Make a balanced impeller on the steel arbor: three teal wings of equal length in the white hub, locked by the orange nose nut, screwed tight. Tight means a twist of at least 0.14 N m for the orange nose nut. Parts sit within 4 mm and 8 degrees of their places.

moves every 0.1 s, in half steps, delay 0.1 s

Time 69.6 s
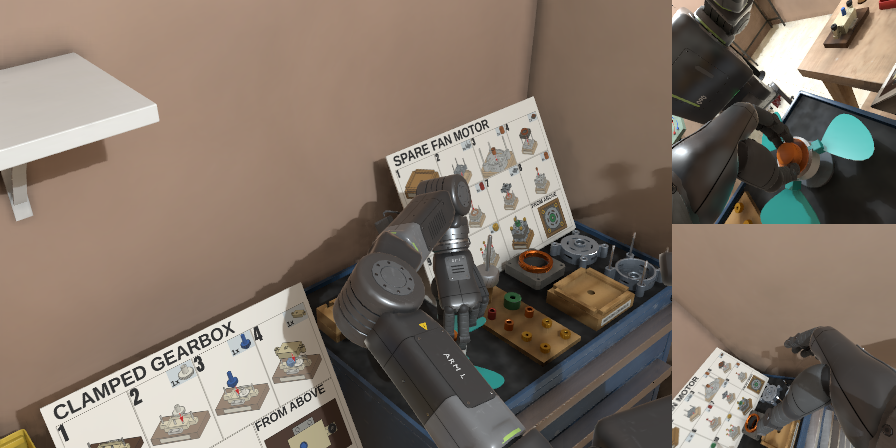C531 R651627495439543566574501568096t515488623i521606624m504606625r487607622l472604602e730643437 L540698484500600499484501599026t516475624i524434625m506433625r490457556l478458551e509646441

Lt500497500i500501500m500502500
L499498499500498500500t500501500i500499500m500499500
L499498499500496500500t500501500i500499500m499499500
L499500499500496500500t500502500i500498500m500498500
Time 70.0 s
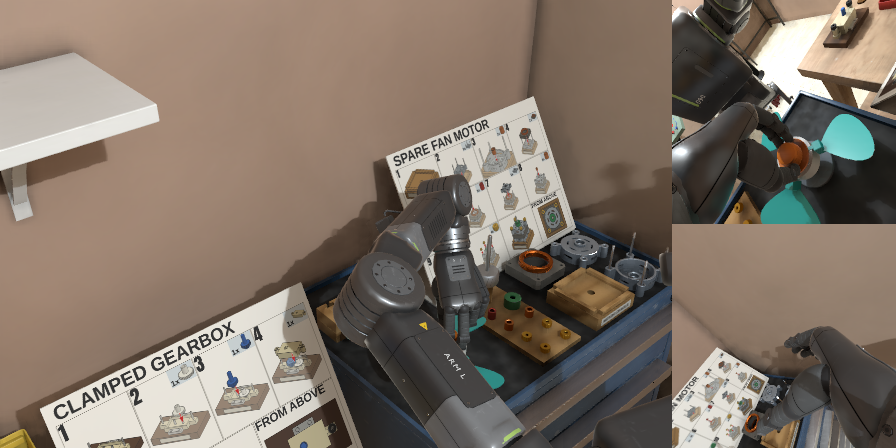C531 R651627495439543566574501568096t515488623i521606624m504606625r487607622l472604602e730643437 L540698484500600500484500599028t516476625i524433626m506432626r490457556l478458551e509646441

L499500499500496500500t500502500i500497500m500497500
L499500499500486500500t500506500i500492500m500494500r500501502l500501501
L499498499500450500500t499507500i500491500m500492500r500501504e478496480
L496498499501412499500l501502505
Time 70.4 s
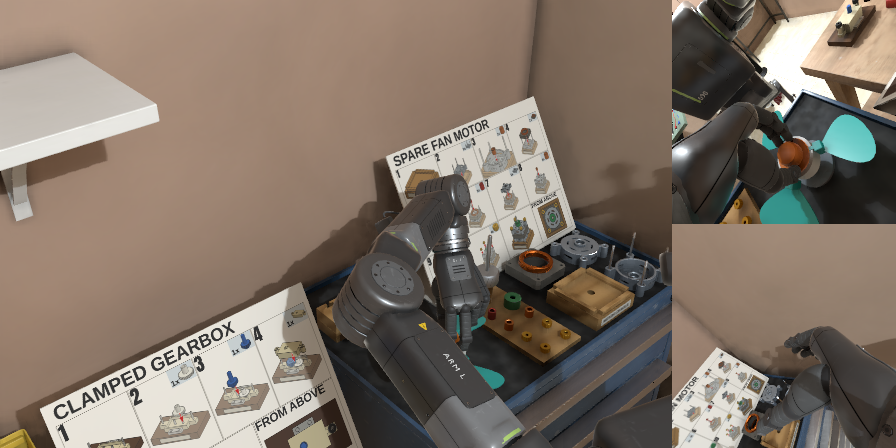C531 R651627495439543566574501568096t515488623i521606624m504606625r487607622l472604602e730643437 L540698484500600500479500598035t516479625i524429626m506429626r490458556l478459551e508647441

L496498499501394499500r500501506l501501504e443494450
L497500497500390500500t500501500e428512436
L500498497500390500500r500501505l500500502e420538434
L499498499501388499500r500500502
